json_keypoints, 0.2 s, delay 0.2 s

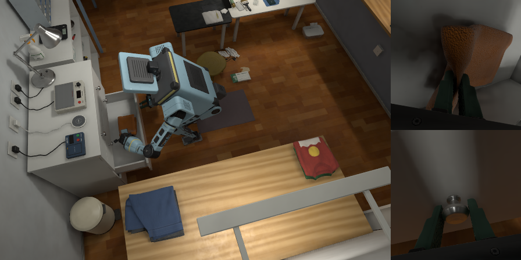R 404 -162 374, 91 0 -42, 0 -100 -1, 34. L 560 92 388, 0 -61 -79, 0 -79 61, 9. Base. Camera 208 1154 2414, -10 -43 -90, -97 23 -1
{"right": {"points": [294.6, -162.9, 424.8, 403.6, -135.3, 374.8, 403.5, -189.4, 374.1]}, "left": {"points": [559.8, 164.7, 483.7, 559.6, 80.1, 397.3, 559.6, 103.3, 379.6]}, "base": [0.0, 0.0, 0.000]}

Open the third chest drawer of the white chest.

{"right": {"points": [292.7, -160.7, 425.3, 401.5, -151.1, 374.7, 401.3, -171.3, 374.4]}, "left": {"points": [560.1, 174.6, 474.9, 559.9, 88.5, 390.3, 559.9, 107.9, 374.3]}, "base": [0.0, 0.1, 0.000]}
